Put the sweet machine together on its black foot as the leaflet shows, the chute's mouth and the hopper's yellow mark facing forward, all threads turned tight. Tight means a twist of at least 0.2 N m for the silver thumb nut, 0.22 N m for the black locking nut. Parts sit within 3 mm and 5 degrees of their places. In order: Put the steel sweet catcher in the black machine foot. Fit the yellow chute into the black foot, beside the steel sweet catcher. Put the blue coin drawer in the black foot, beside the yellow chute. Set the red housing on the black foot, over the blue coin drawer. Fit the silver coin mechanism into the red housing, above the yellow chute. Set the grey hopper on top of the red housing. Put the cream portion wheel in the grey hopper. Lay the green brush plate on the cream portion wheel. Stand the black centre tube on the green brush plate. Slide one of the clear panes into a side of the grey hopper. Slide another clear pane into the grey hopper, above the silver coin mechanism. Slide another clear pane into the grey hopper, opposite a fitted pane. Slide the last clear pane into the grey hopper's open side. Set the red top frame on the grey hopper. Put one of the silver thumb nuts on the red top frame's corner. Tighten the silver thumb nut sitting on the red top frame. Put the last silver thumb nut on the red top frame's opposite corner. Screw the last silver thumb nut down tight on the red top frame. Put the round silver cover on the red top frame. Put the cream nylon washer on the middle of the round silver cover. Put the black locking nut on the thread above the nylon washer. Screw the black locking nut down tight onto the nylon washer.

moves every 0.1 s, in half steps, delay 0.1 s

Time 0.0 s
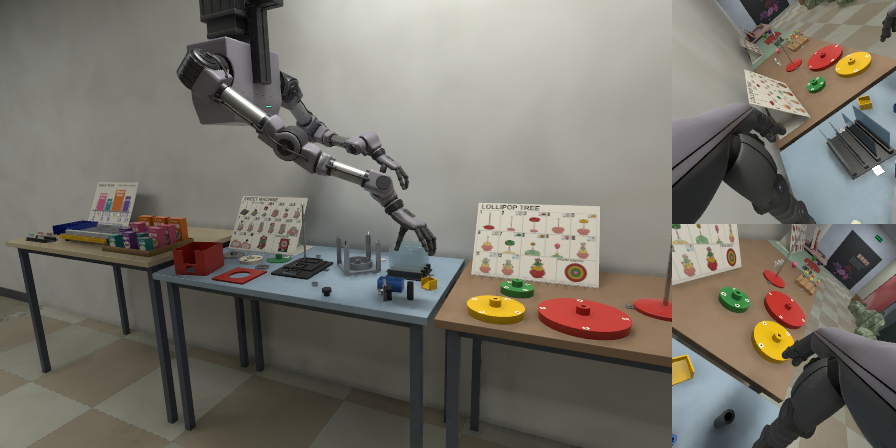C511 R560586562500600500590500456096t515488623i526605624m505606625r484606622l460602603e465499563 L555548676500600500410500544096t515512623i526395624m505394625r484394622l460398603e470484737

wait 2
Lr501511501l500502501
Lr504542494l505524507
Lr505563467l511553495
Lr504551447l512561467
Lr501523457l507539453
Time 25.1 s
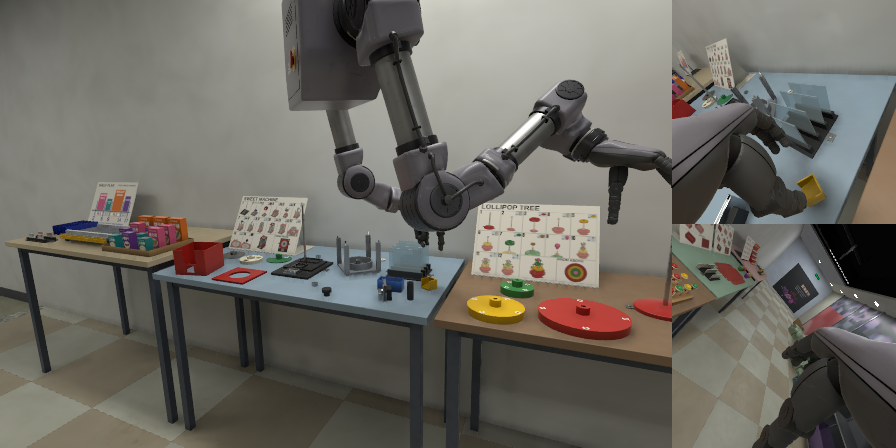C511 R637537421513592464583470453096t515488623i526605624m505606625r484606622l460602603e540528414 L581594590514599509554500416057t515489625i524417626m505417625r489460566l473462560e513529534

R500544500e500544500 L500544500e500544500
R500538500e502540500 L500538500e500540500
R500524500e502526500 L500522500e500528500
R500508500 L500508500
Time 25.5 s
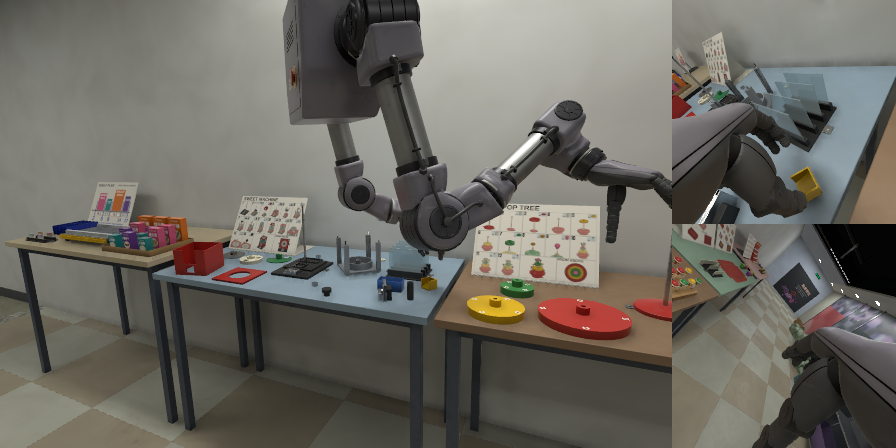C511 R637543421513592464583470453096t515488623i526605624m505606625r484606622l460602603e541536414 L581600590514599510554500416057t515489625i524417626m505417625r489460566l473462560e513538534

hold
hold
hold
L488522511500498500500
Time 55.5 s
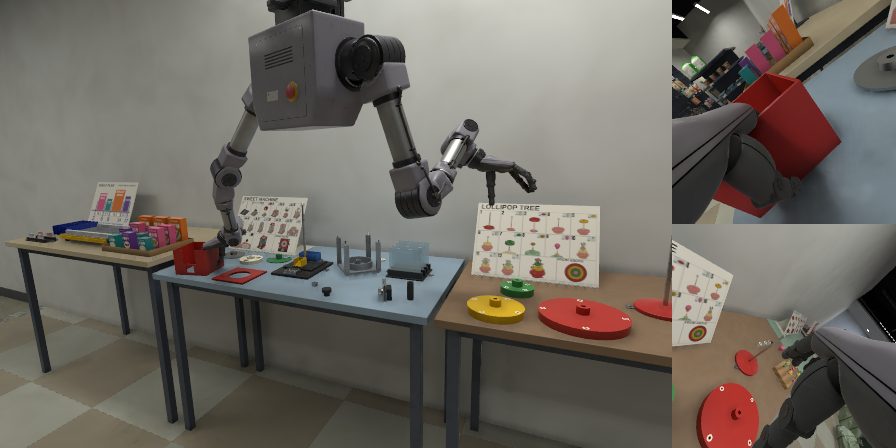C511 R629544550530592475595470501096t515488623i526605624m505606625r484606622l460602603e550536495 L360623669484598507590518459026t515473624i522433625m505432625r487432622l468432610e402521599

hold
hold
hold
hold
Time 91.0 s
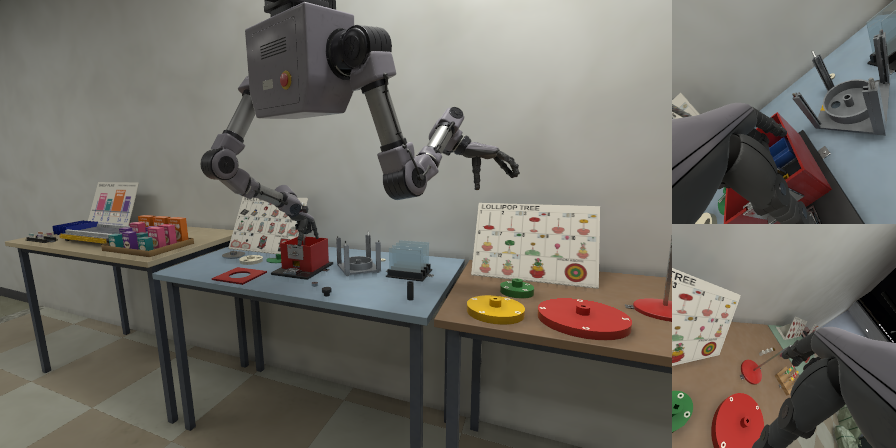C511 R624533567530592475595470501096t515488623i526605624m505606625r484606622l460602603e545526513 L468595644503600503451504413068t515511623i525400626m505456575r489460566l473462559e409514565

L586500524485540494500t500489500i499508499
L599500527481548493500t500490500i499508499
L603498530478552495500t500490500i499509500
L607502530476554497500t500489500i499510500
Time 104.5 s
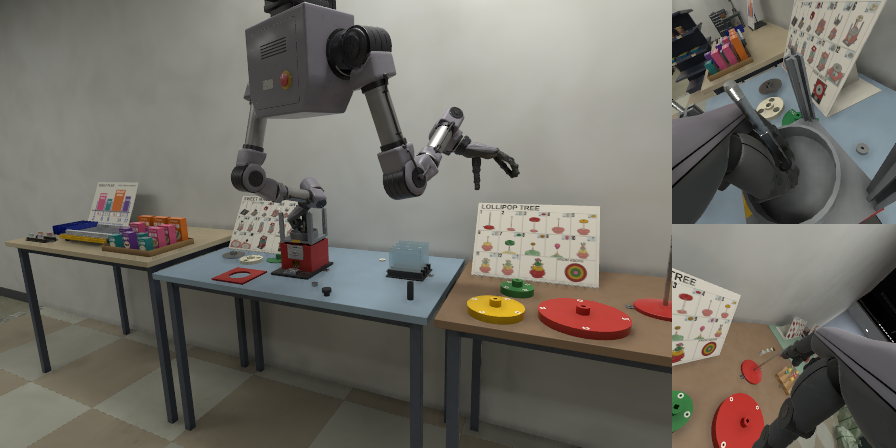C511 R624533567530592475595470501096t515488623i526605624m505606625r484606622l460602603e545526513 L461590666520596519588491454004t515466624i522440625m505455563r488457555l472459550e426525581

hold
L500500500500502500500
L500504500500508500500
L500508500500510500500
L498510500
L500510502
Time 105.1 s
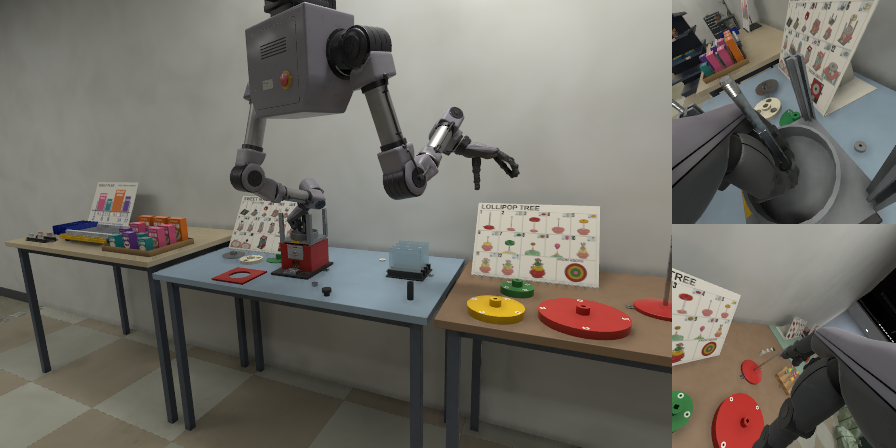C511 R624533567530592475595470501096t515488623i526605624m505606625r484606622l460602603e545526513 L461592666520596518586491449004t515466624i522440625m505455563r488457555l472459550e425525581

L500508500
L500506500t507477491i498525488
L500496500
hold
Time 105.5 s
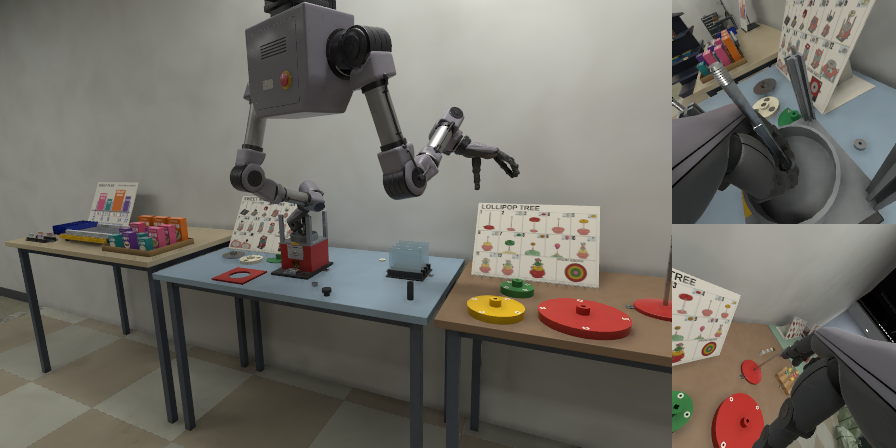C511 R624533567530592475595470501096t515488623i526605624m505606625r484606622l460602603e545526513 L460593666520596518586491449004t515466624i522440625m505455563r488457555l472459550e425525581

hold
hold
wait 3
L500502500
L502504500
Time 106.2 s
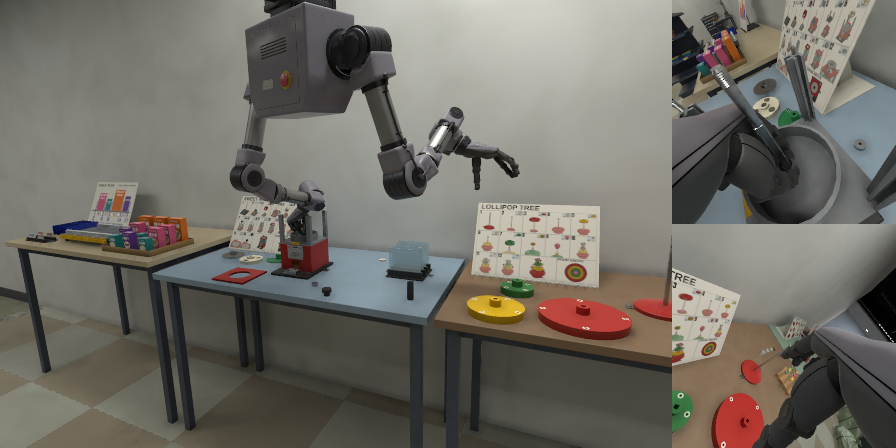C511 R624533567530592475595470501096t515488623i526605624m505606625r484606622l460602603e545526513 L460593666520596518586491449004t515466624i522440625m505455563r488457555l472459550e425525581

hold
hold
L500498500
hold
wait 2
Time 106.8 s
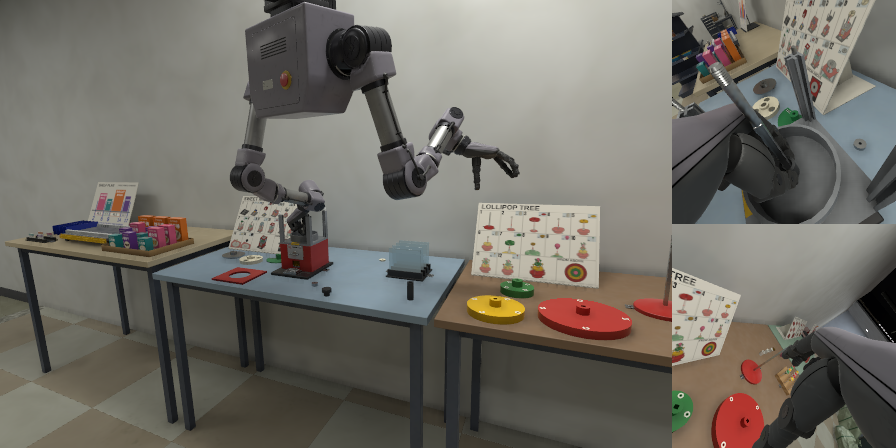C511 R624533567530592475595470501096t515488623i526605624m505606625r484606622l460602603e545526513 L461593666520596518586491449005t514467624i522439626m505455563r488457555l472459550e425525581

L502500500t504483494i498519492
Lt501494499i499507498
Lt500501500i500499500
hold
Lt501501500
Li500500499
Lt501503500i500498500
Lt500508500i500494500m500501503r500501503l500501502
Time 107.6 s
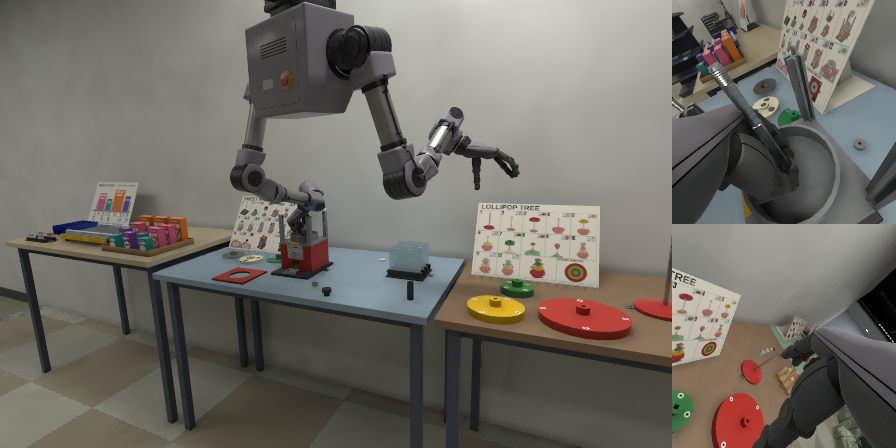C511 R624533567530592475595470501096t515488623i526605624m505606625r484606622l460602603e545526513 L461593666521596518586491449009t515470624i522436626m505455563r488457556l472460551e425525581

Lt500507500i501493500m500501507r500502506l501502505
Lt500504500i501496500m500502507r500502507l501502506
Li500499500m500500506r500502506l500502506
Li500501500m500500505r500501505
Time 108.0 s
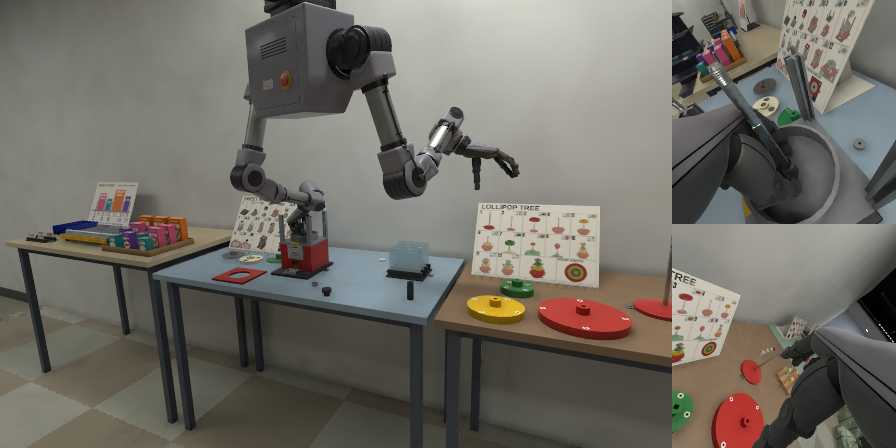C511 R624533567530592475595470501096t515488623i526605624m505606625r484606622l460602603e545526513 L461593666521596518586491449016t515475624i522431626m505457571r489460563l473462557e425525581

L498498500l500500503
L498480498
L497460494l500500501
L490450481
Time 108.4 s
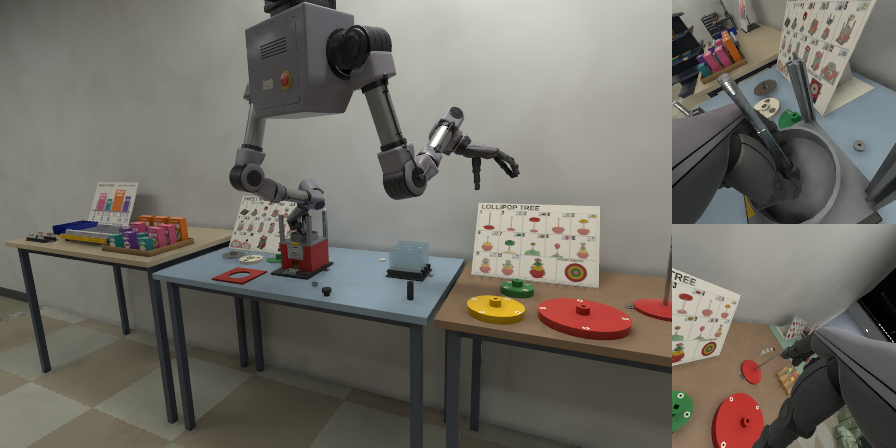C511 R624533567530592475595470501096t515488623i526605624m505606625r484606622l460602603e545526513 L460588665521596518586491449016t515475624i522432626m505457574r489460566l473462560e424525580

L486446470
L486454470
L489466476
L494480487
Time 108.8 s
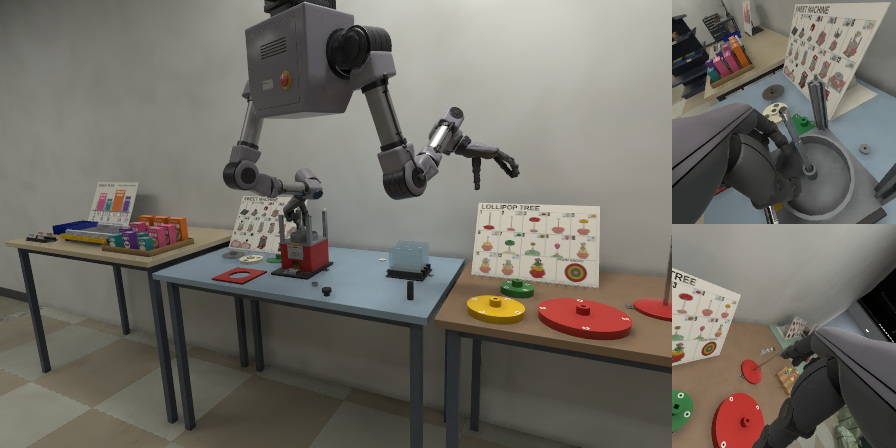C511 R624533567530592475595470501096t515488623i526605624m505606625r484606622l460602603e545526513 L458579660521596518586491449016t515475624i522432626m505457574r489460566l473462560e421522573

L497492496500500502500
hold
hold
hold
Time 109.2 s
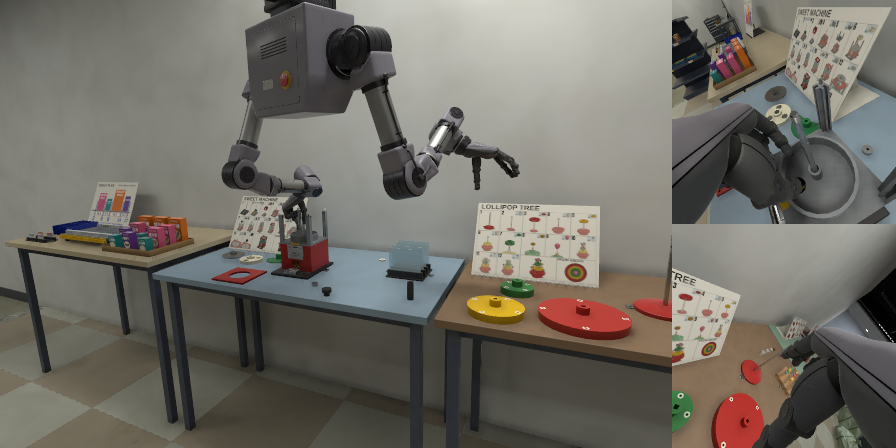C511 R624533567530592475595470501096t515488623i526605624m505606625r484606622l460602603e545526513 L457578659520596518586492449016t515475624i522432626m505457574r489460566l473462560e421522572

L500474500t500502500i500499500
L496446503t500505500i501495500
L469434520500498502500t500509500i501492500
L440440538502496502500t500509500i501491500
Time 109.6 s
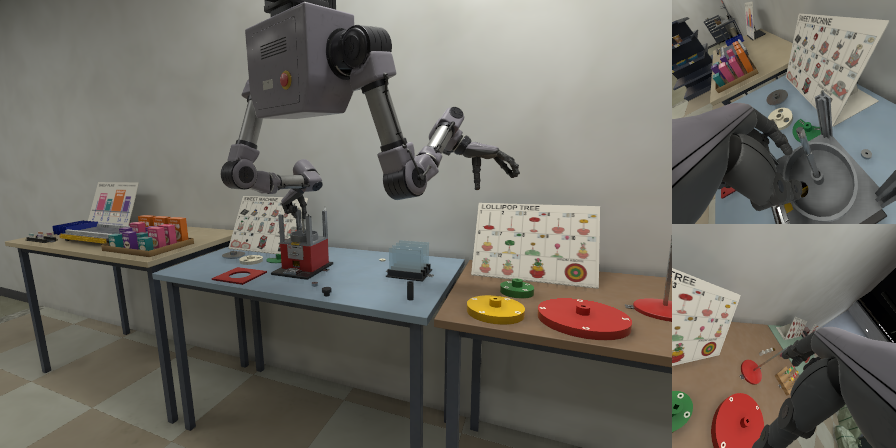C511 R624533567530592475595470501096t515488623i526605624m505606625r484606622l460602603e545526513 L453568662519596519586492450025t515481625i523426626m505457574r489460566l473462560e417521574

L418456554502496502500t500506500
L409476561
L409508561499502504500
L411536561499508504500
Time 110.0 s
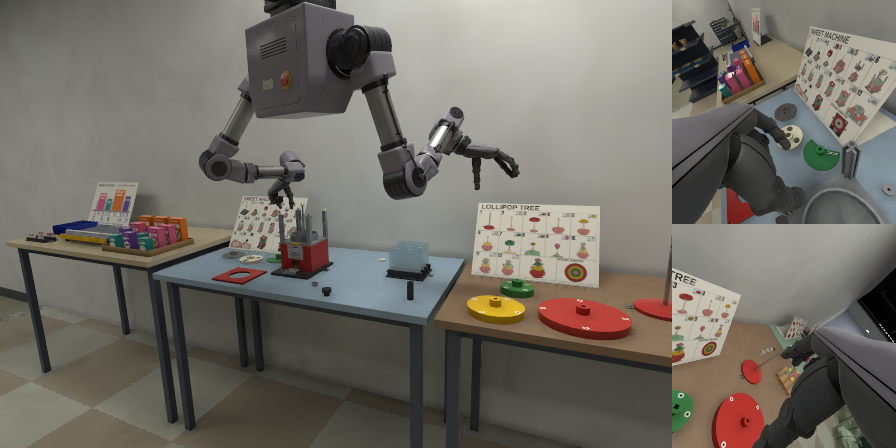C511 R624533567530592475595470501096t515488623i526605624m505606625r484606622l460602603e545526513 L437565673518596519587494451031t515486625i523421626m505457574r489460566l473462560e390509597

L418558556499510504500
L422566552501512504500
L422572552501512504500
L420572552501512504500
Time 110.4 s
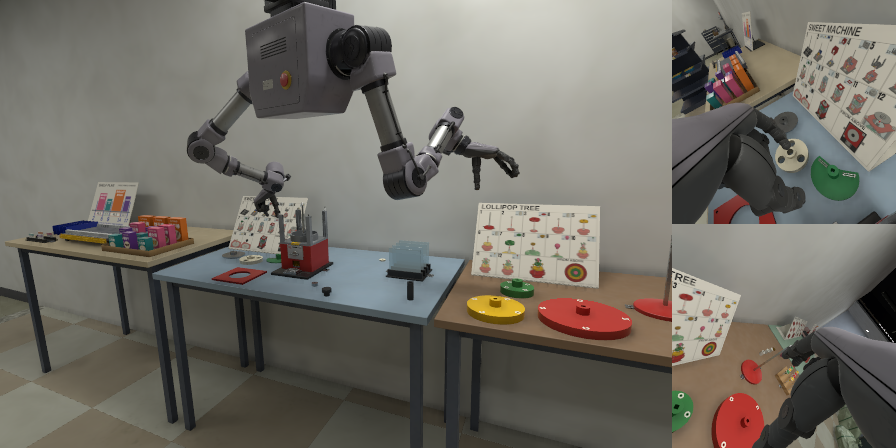C511 R624533567530592475595470501096t515488623i526605624m505606625r484606622l460602603e545526513 L419578685516597518583497444031t515486625i523421626m505457574r489460566l473462560e379497609

L422570552501512504500
L423570550501512504500
L429566547501512504500
L434562544501512504500
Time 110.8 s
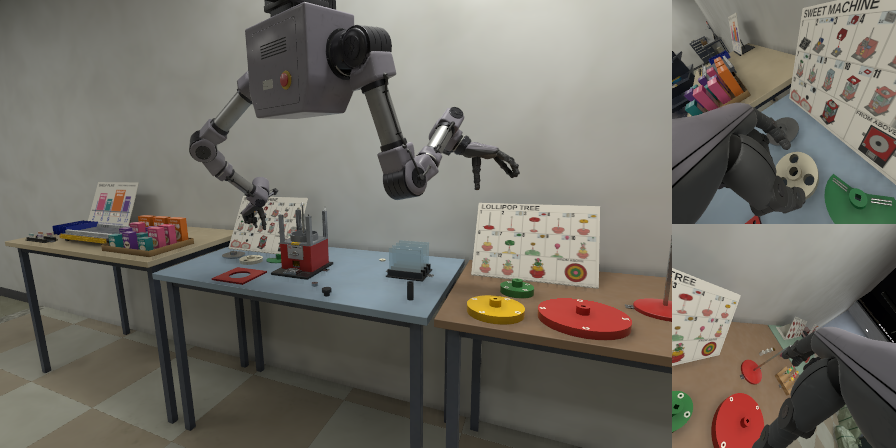C511 R624533567530592475595470501096t515488623i526605624m505606625r484606622l460602603e545526513 L401594697515597517577499436031t515486625i523421626m505457574r489460566l473462560e382499613

L449550532502508502500
L463538521502506502500
L482522512
hold
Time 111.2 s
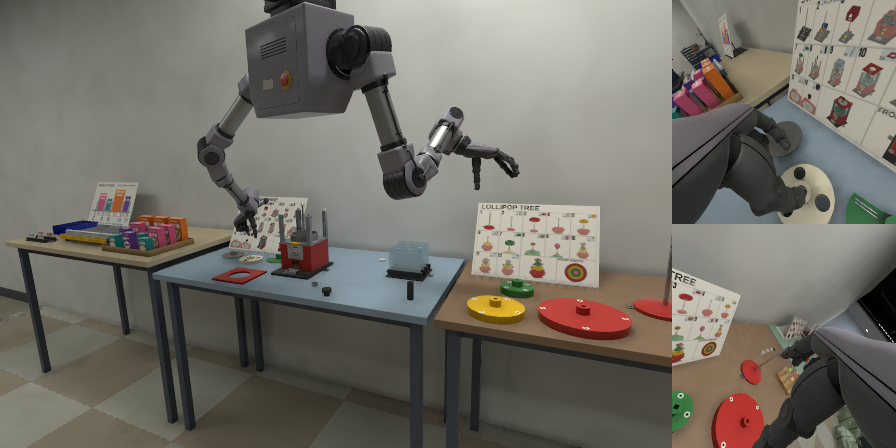C511 R624533567530592475595469501096t515488623i526605624m505606625r484606622l460602603e545526513 L394601702515597517575500433031t515486625i523421626m505457574r489460566l473462560e387504615

hold
hold
L500502498
R500510500e500510500 L500510500e500510500
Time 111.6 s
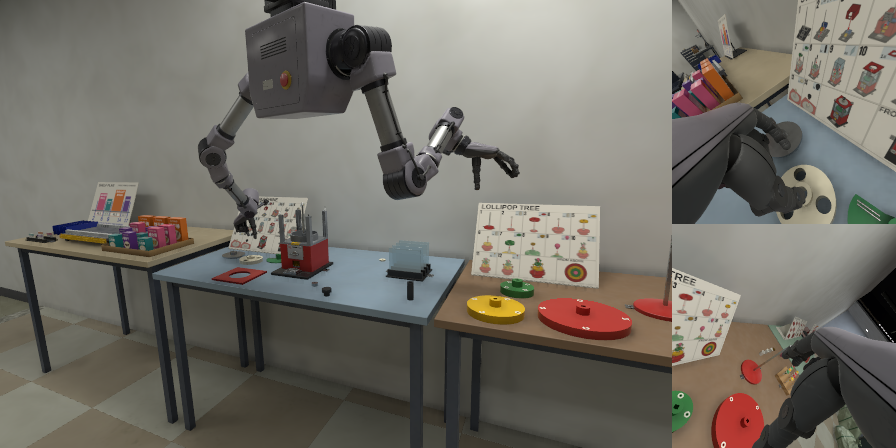C511 R624534567530592475595469501096t515488623i526605624m505606625r484606622l460602603e545526513 L394601702515597517575501433031t515486625i523421626m505457574r489460566l473462560e387504615

R500526500e500526500 L500526500e500526500
R500540500e500540500 L500540500e500540500
R500544500e500544500 L500544498e498542500
R500534500e502538500 L500534500e496534499
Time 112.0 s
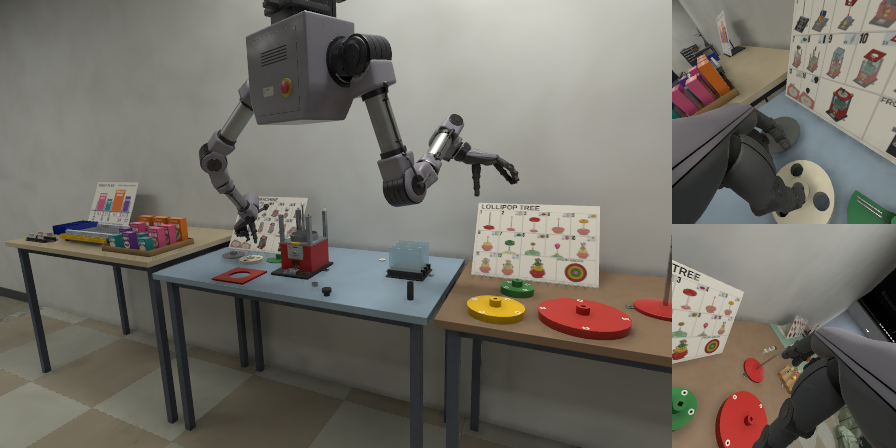C511 R624542567530592475595470501096t515488623i526605624m505606625r484606622l460602603e544533513 L395609701515597517575501433031t515486625i523421626m505457574r489460566l473462560e387511615

R500518500e502522500 L500520500e498520502
R500506500
hold
L500500500
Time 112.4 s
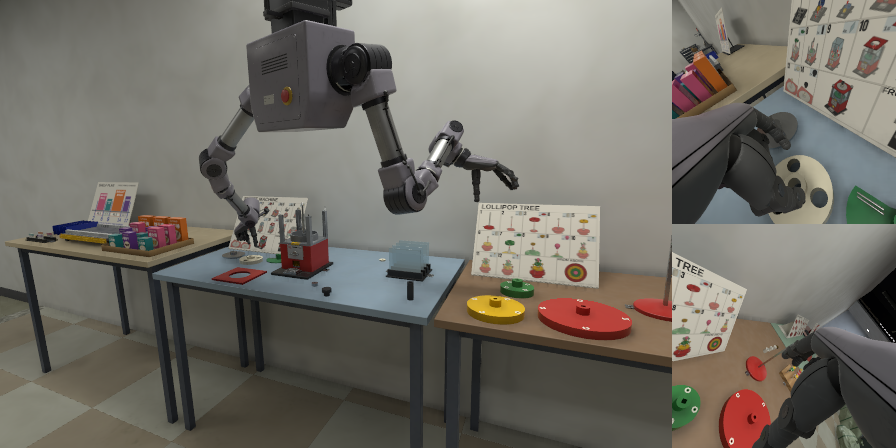C511 R624543567530592475595469501096t515488623i526605624m505606625r484606622l460602603e545536513 L395611701515597518575501433031t515486625i523421626m505457574r489460566l473462560e387514615

hold
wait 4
L493516493
L488534486498498500500
L489546488
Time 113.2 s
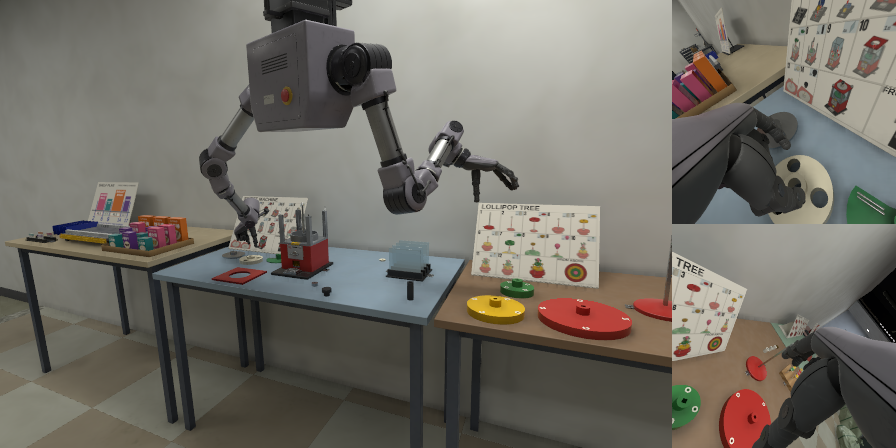C511 R624543567530592475595470501096t515488623i526605624m505606625r484606622l460602603e544536513 L393613701515597517575501434031t515486625i523421626m505457574r489460566l473462560e389516614

L494548497
L500546500
L500540498
L500522498
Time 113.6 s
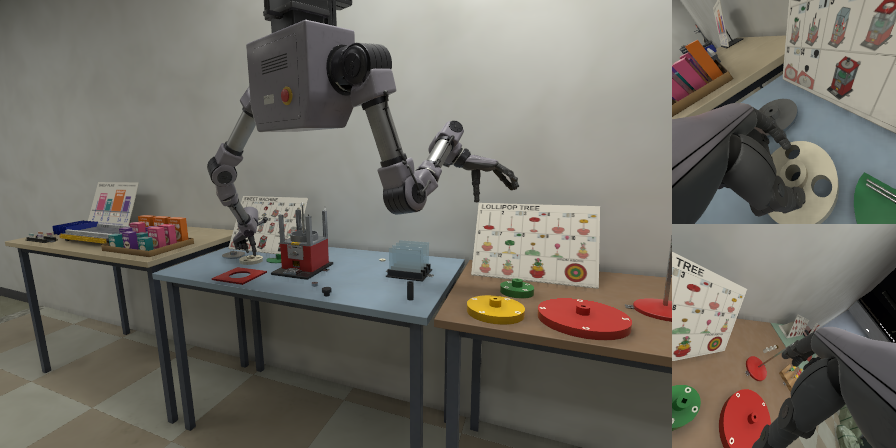C511 R624543567530592475595469501096t515488623i526605624m505606625r484606622l460602603e544536513 L393623700515597517575500434031t515486625i523421626m505457574r489460566l473462560e398523615

hold
hold
hold
hold
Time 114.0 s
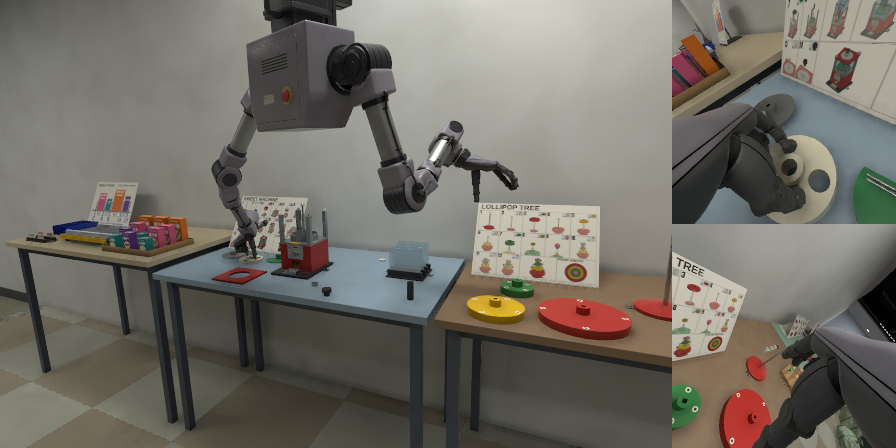C511 R624543567530592475595470501096t515488623i526605624m505606625r484606622l460602603e544536513 L393624700515597517575500434032t515486624i523421626m505457574r489460566l473462560e398523615

Lt500495500i500503500
Lt500493500i500505500
hold
Lt500494500i500505500
Li500505500
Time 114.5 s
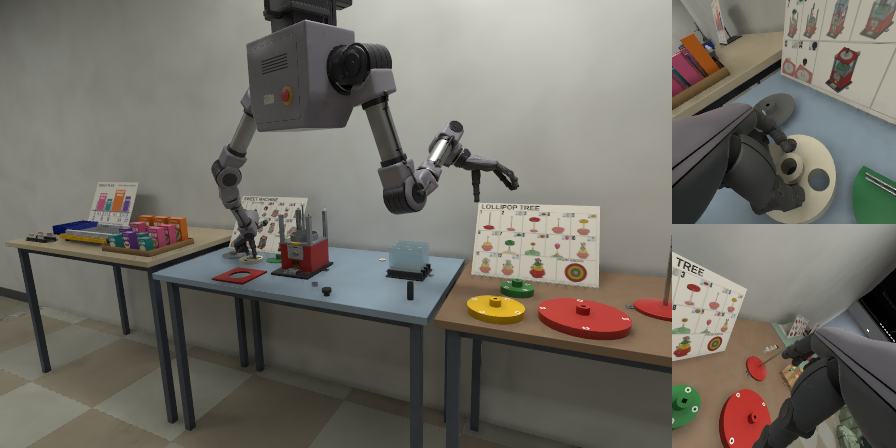C511 R624543567530592475595470501096t515488623i526605624m505606625r484606622l460602603e544536513 L393624699515597516575499434026t515483625i523427626m505457574r489460566l473462560e398523615

Lt500495500i500505500
Li500505500
Lt500494500i500501500
hold
Lt499493500
hold
Lt500492499
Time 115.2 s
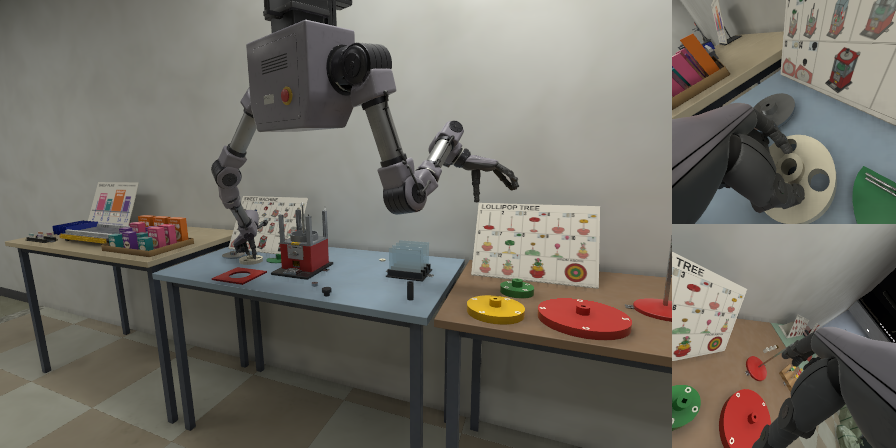C511 R624543567530592475595470501096t515488623i526605624m505606625r484606622l460602603e544536513 L393624700515597516575499434024t515482625i523430626m505457574r489460566l473462560e398523615

Lt500491499
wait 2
Lt499494500
hold
Lt500494500
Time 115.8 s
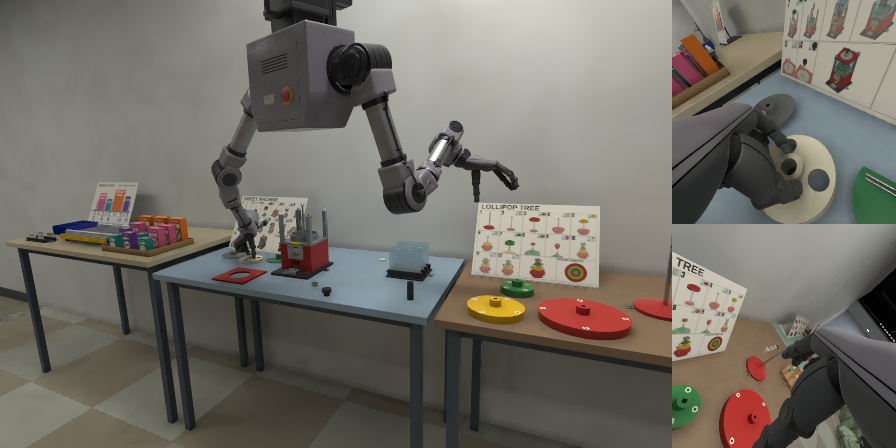C511 R624543567530592475595470501096t515488623i526605624m505606625r484606622l460602603e544536513 L393624700515597516575499434017t515475625i523429626m505457574r489460566l473462560e398523615

Lt500492499
hold
Lt500492499
Lt500494499i500506499
Lt500487497i499514497m500500498r500500498l500500498
Lt501480494i498521494m500500497r500500497
L504488499t501478493i498521493m500500497l500500497
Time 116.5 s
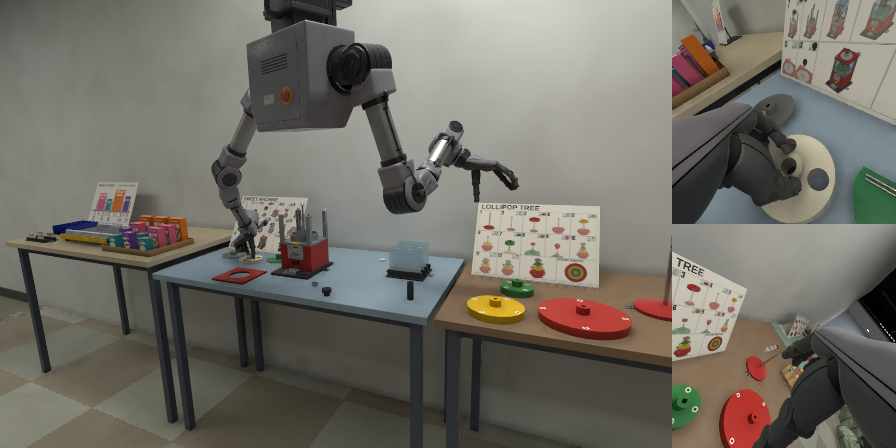C511 R624543567530592475595470501096t515488623i526605624m505606625r484606622l460602603e544536513 L393624700515597516575499434014t515473625i522431626m505457572r489460564l473462558e398523615

L513460494t502477493m500500497r500500497
L528434488t504482495i499518495m500500497r500500497l500500498
L543424480500498500500t506484496i499516496m500500497l500500498
L556420473500496498500t506482495i499518495m500500497r500500497l500500498
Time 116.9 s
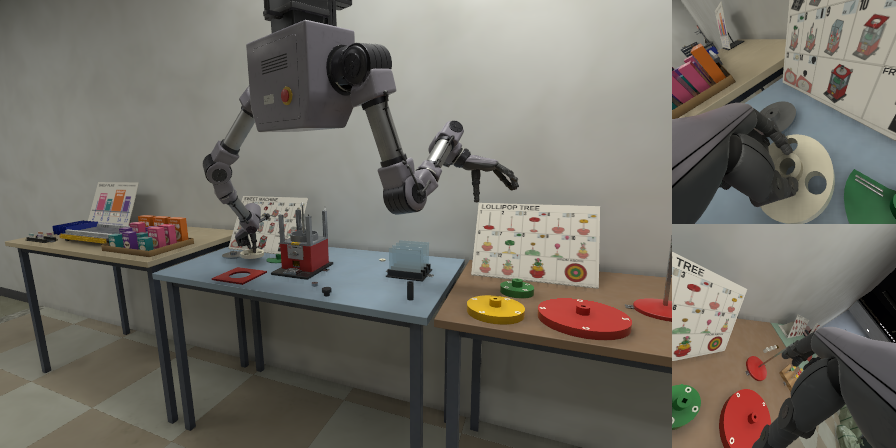C511 R624543567530592475595470501096t515488623i526605624m505606625r484606622l460602603e545536513 L398613697514597517576500435013t513472625i522431626m505457568r489460561l473462556e388516612

L560420472500496498500t505480494i498520494m500500497l500500498
L560418472498496500500t504479493i498521493m500500497r500499497l500499498
L558420473m500500497l500499498
L560418474500498500500m500499498r500499498l500499498
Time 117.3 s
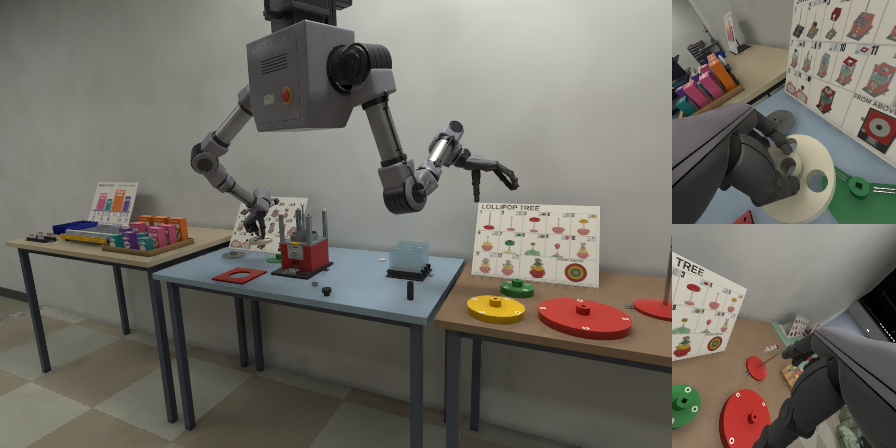C511 R624543567530592475595470501096t515488623i526605624m505606625r484606622l460602603e545536513 L412593690514597517578500437013t514472624i522431626m505456564r488459557l473461553e379507612

L560418472500496500500
L560418472
L560418474498496500500m500499499r500498499l500499499
L558420473
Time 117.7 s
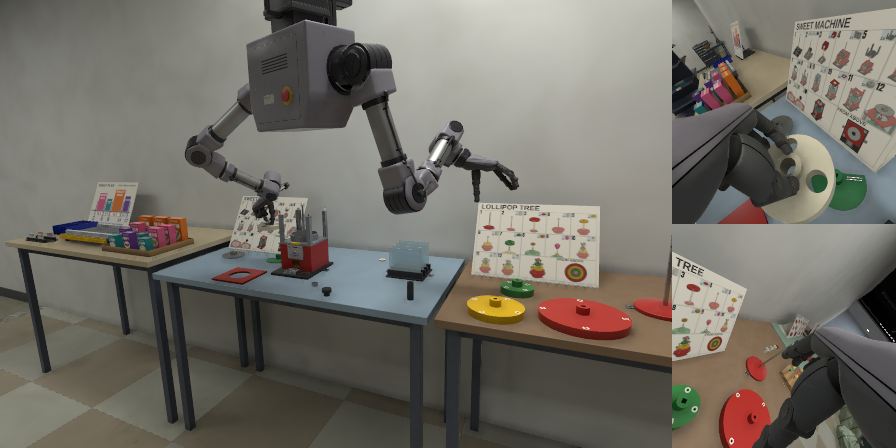C511 R624543567530592475595470501096t515488623i526605624m505606625r484606622l460602603e545536513 L423578685514597518579500439014t514472624i522431626m505455563r488458556l473461552e376501614

L558420473498496500500
L560418472500496500500
L562418474500496500500
L560424472
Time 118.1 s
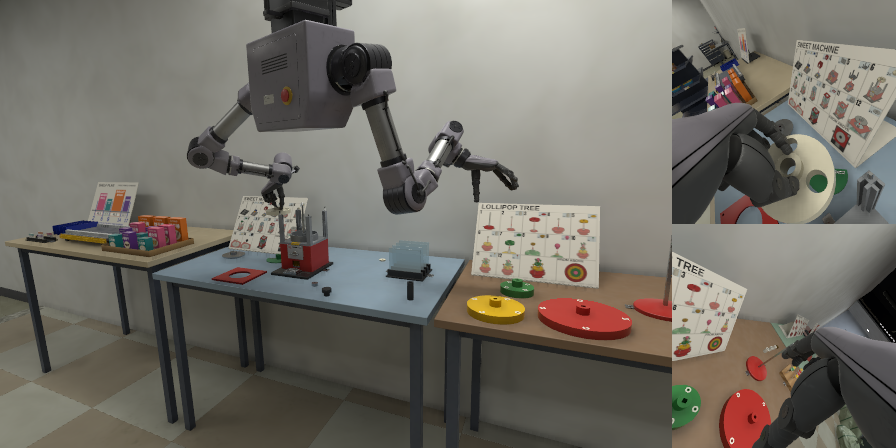C511 R624543567530592475595469501096t515488623i526605624m505606625r484606622l460602603e544536513 L437559678513597518581500441014t514472624i522431626m505455563r488457555l472460551e380507613

L565424470
L571442465500504500500t506479494l500499500
L580470458500510500500
L576494458500512500500
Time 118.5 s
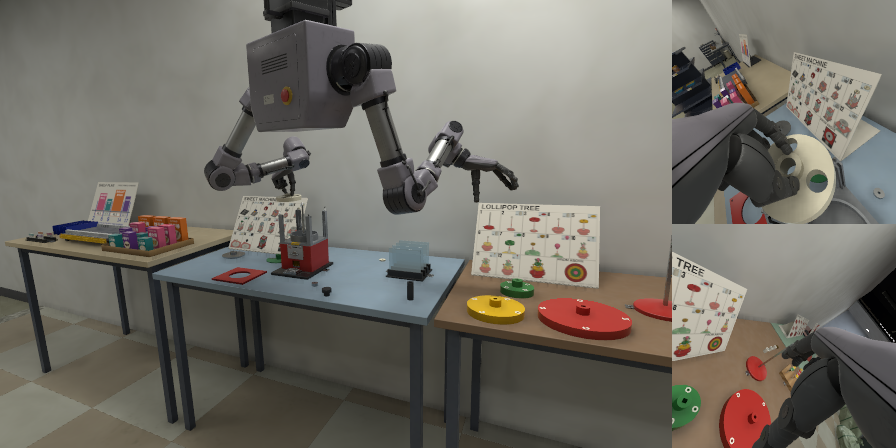C511 R624543567530592475595469501096t515488623i526605624m505606625r484606622l460602603e544536513 L452549670514597517578499438015t515473625i522431626m505455563r488457555l472460551e405529597

L565504464500512500500
L545506478500510502500
L524504489
hold
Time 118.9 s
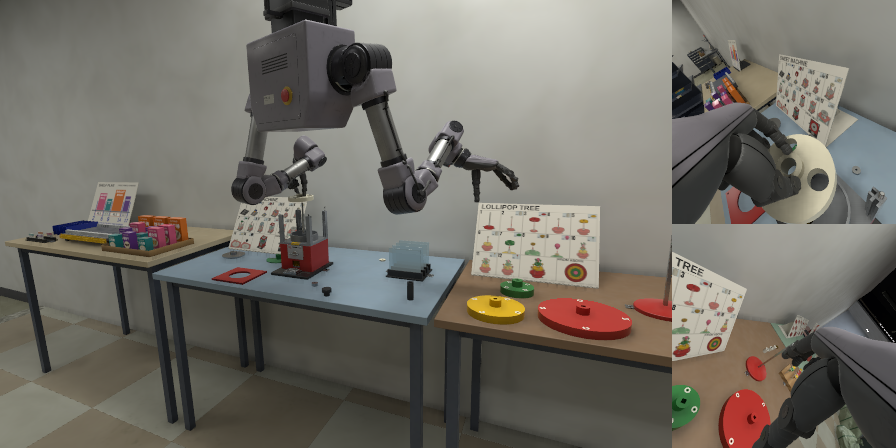C511 R624543567530592475595469501096t515488623i526605624m505606625r484606622l460602603e544536513 L460550666514598516575500434015t516473625i522431626m505455563r488457555l472459551e427536582

hold
hold
hold
L500516498
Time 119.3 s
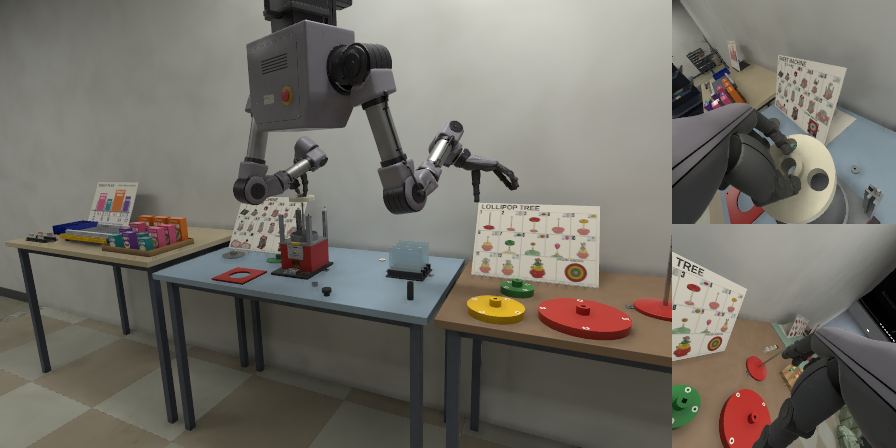C511 R624543567530592475595470501096t515488623i526605624m505606625r484606622l460602603e544536513 L460550666515598516575500434015t516473625i522431626m505455563r488457555l472459551e427536582

L500532498502498500500
L500546498
L502554500500498500500
L500558500
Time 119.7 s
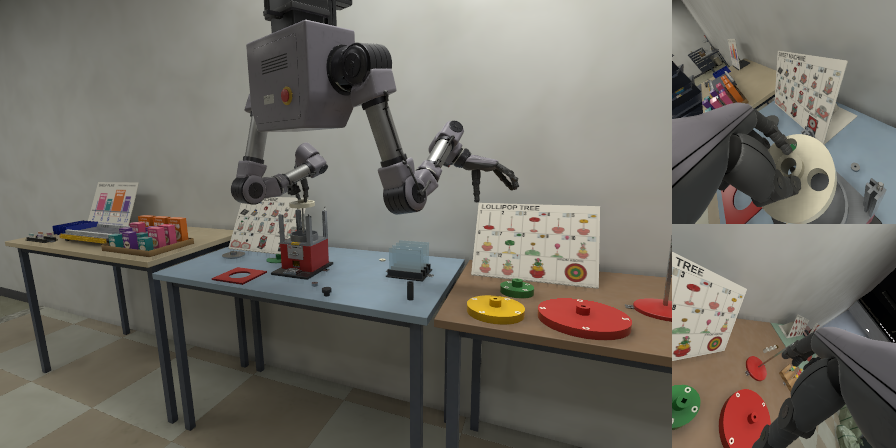C511 R624543567530592475595470501096t515488623i526605624m505606625r484606622l460602603e545536513 L460559666514598517576500435015t516473625i522431626m505455563r488457555l472459551e425535579

L500558500
L500558500
L500558500
L500558500
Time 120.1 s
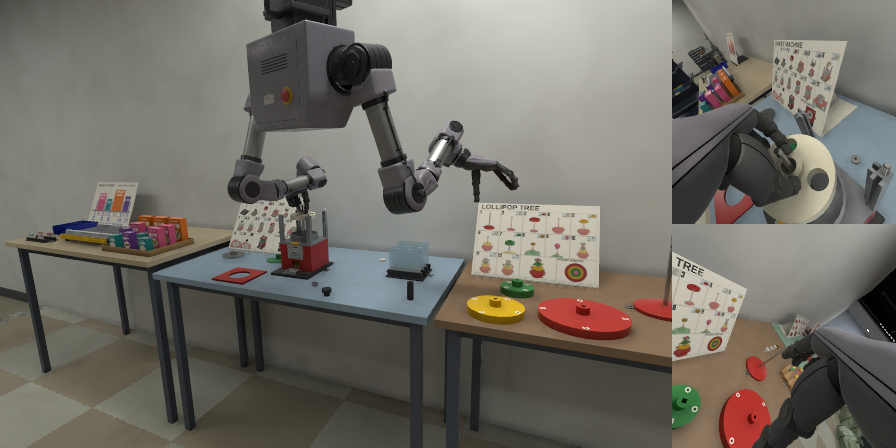C511 R624543567530592475595470501096t515488623i526605624m505606625r484606622l460602603e544536513 L460572666514598517576500435015t516473625i522431626m505455563r488457555l472459551e423534577

L500556500
L500552500
L500544500
L500526500
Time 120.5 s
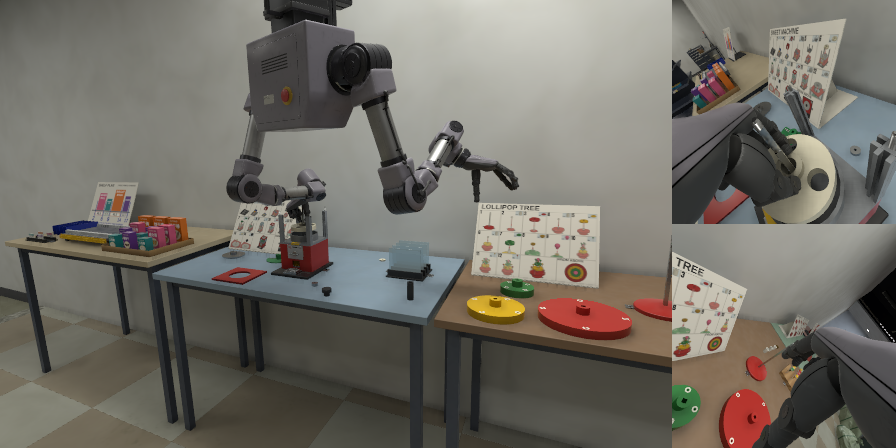C511 R624543567530592475595470501096t515488623i526605624m505606625r484606622l460602603e544536513 L460584666514598517576500435015t516473625i522431626m505455563r488457555l472459551e423534577

L500508500
hold
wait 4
L500502500
L502506500
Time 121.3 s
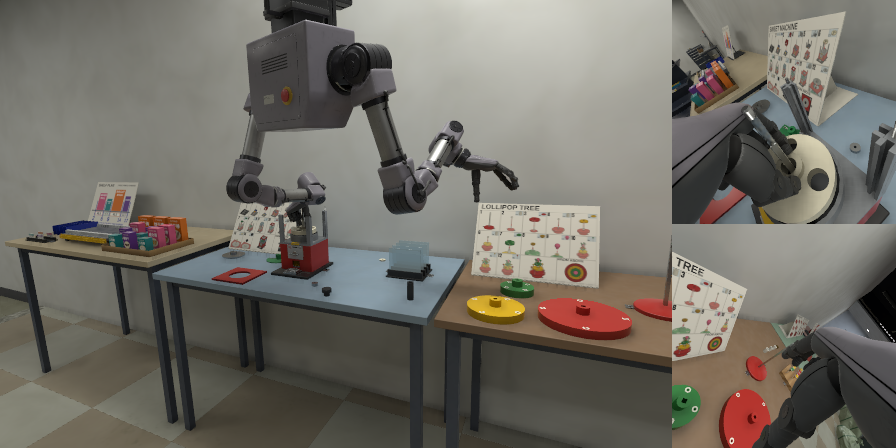C511 R624543567530592475595470501096t515488623i526605624m505606625r484606622l460602603e544536513 L460584666514598517576500435015t516473625i522431626m505455563r488457555l472459551e423533577

L502510500
L502510500
L500510500
L500510500
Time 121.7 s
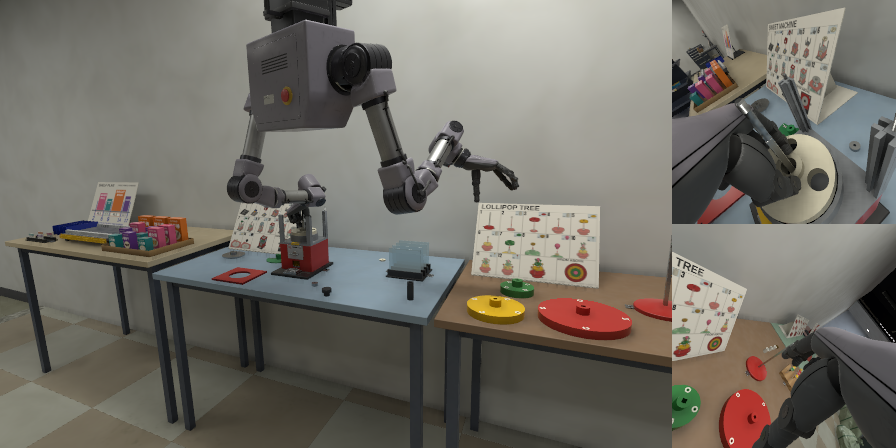C511 R624543567530592475595470501096t515488623i526605624m505606625r484606622l460602603e544536513 L461587666514598517576500435015t516473625i522431626m505455563r488457555l472459551e423534577

L500512500
L500510500t503479494i498522493
L500510500
L500510500
